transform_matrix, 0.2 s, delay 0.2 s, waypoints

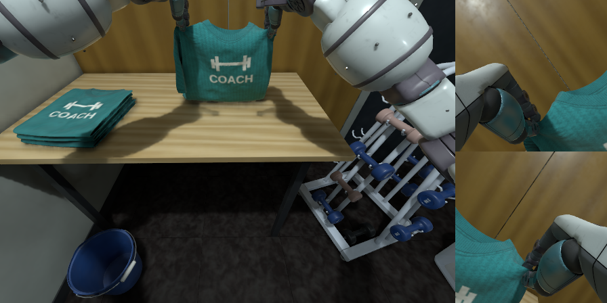R 969 -182 300, 57 -3 -82, 82 1 57, 0, tips 22 43 153, 30 63 155, 6 62 154. L 978 100 321, 58 -4 -82, -81 12 -58, 0, tips 19 -43 154, 30 -58 153, 6 -59 154. Base. Head -3 44. Camera 260 -4 431, 72 -4 -70, -5 -100 0
right matrix: 0.004 0.819 0.574 0.969 1.000 0.014 -0.027 -0.182 -0.030 0.573 -0.819 0.300; gripper: 0.000; thumb: 0.022 0.043 0.153; index: 0.030 0.063 0.155; middle: 0.006 0.062 0.154
left matrix: -0.119 -0.808 0.577 0.978 -0.992 0.117 -0.041 0.100 -0.034 -0.578 -0.816 0.321; gripper: 0.000; thumb: 0.019 -0.043 0.154; index: 0.030 -0.058 0.153; middle: 0.006 -0.059 0.154
base: 0.000 0.000 0.000
head: -0.052 0.769

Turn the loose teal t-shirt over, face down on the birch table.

right matrix: 0.012 0.815 0.580 0.934 1.000 0.007 -0.031 -0.180 -0.029 0.580 -0.814 0.266; thumb: 0.023 0.061 0.147; index: 0.029 0.050 0.150; middle: 0.006 0.056 0.151
left matrix: -0.127 -0.804 0.581 0.943 -0.991 0.124 -0.045 0.102 -0.036 -0.582 -0.813 0.286; thumb: 0.024 -0.063 0.147; index: 0.029 -0.049 0.150; middle: 0.006 -0.055 0.152
